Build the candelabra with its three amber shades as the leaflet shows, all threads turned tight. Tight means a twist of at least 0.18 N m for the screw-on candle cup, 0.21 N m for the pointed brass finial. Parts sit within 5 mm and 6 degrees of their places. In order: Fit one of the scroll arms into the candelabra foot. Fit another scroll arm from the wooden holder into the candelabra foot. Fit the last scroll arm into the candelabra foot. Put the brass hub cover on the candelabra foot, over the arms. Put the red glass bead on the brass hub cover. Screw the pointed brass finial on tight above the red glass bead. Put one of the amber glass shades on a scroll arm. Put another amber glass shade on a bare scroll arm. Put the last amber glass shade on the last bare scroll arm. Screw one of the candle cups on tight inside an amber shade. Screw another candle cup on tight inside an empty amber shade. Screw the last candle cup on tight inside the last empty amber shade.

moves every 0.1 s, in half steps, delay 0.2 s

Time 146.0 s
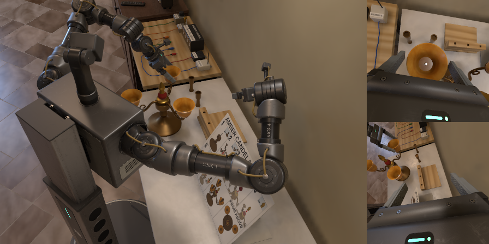C546 R560713490484567572598500522110e559701390 L486755574558581508514500401110e393684597

R493510511496498500500 L498492500
R485522527492496497494 L498484500
R475538548488494497500e512480543 L500474500
R468548563484492496500e514474558 L498468502
R461556572480488494494 L494456503500502498500
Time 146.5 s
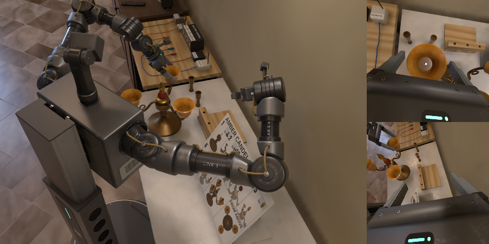C546 R558715492483569570597500523110e560701393 L486753574558581508514500401110e393683597

R458562578479488494500 L483450508e469468491
R456566580477488492494e514472606 L460446522502502496500
R456566582477488492500e507468611 L432450535503504494500
R454562580479488492494e499466610 L409454543501506492500
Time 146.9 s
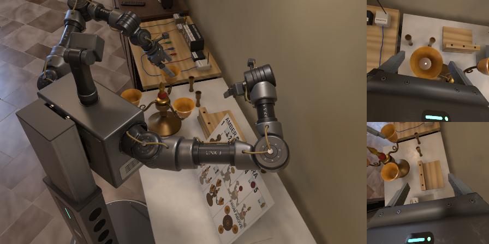C546 R552724504481577561596500529098e563696408 L485747574559580508513500401110e389679596

R454562582479488492500e492470618 L401456546499508492500
R456564580479488490494 L401456548501508492500
R460564580479488490500 L403458549501508492500
R460564578481488490494 L405458547501506492500
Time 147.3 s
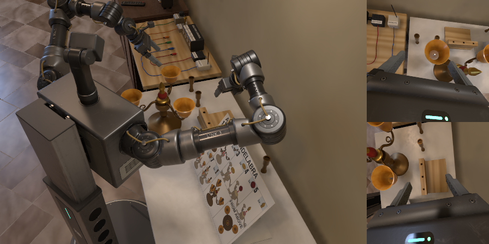C546 R542739523481587545593501538086e563689431 L469735583563577506509500400110e366678597

R460564578481488490500e455482628 L405458547501506492500
R460562580481488488494e443482629 L403456547501508492500
R460560580481490486500e433492630 L403458547499508492500
R458562578481490488494 L405460547499506492500
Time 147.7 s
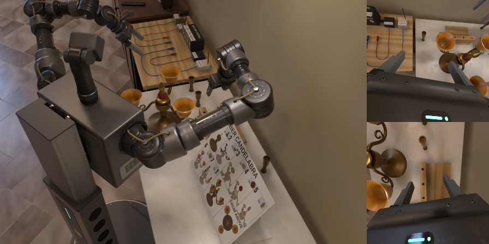C546 R534753539484594529589501546074e557687458 L449727592568573503504501400110e341686594

R460562580481488488500 L409460545501506492500
R462562581481488488494 L420464538501506494500
R462560577481488486500 L435470532500504496500
R467554567483490488493 L453478524500502498500
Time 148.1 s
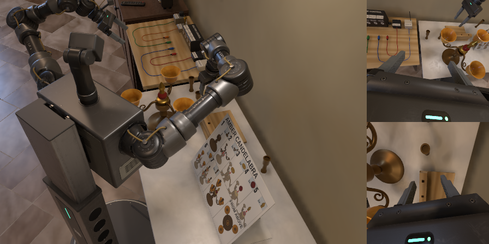C546 R526765555490598515585501553062e542688485 L429718602573569500499501400110e323694588

R474544558487492489500 L468486517500502498500
R482532542493494491500 L485492507
R487524527497496494500
R495514512498498498500
